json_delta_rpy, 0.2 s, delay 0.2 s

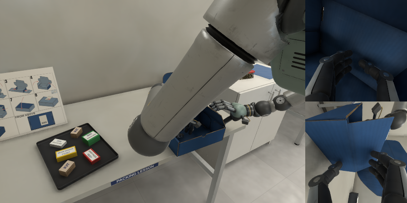R 432 -132 85, 48 86 -18, 1 20 98, 67, tips 0 -45 145, 23 44 146, 0 40 147, -23 40 147. L 450 31 23, 12 -36 -93, -27 89 -38, 15, tips 0 16 142, 23 -18 147, 0 -18 147, -23 -18 146. Base. Camera -91 509 577, 76 -43 -48, -48 -88 2

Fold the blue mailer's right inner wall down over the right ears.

{"right": {"position": {"x": 0.6, "y": 3.0, "z": 0.1}, "rotation": {"roll": -4.8, "pitch": 0.2, "yaw": 0.0}, "grip": 0.46, "thumb": {"thumb_x": 0.0, "thumb_y": 1.9, "thumb_z": 0.0}}, "left": {"grip": 0.39}}
